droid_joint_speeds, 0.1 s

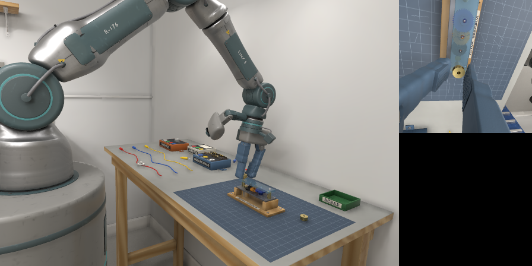R joints 3 44 94 1 52 -88, 579 -24 76, -18 2 -98, -98 10 18, 25. Torso joints 243. Base. Camera 35 -644 344, 52 84 -17, 85 -52 4

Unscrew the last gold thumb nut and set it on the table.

[0.11, -0.04, 0.10, 0.45, -0.17, 1.81, 0.72, 0.000, 0.000, 0.000, 0.00]
